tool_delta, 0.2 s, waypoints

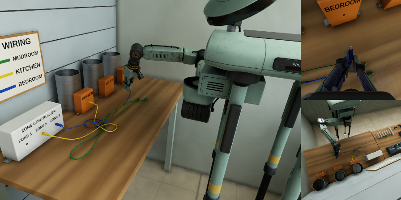R -111 503 1230, -21 94 28, 65 -8 75, 10. Base. Camera 1432, 2 43 90, 100 -5 0

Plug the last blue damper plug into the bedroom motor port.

R568500554516463459490 B500500500
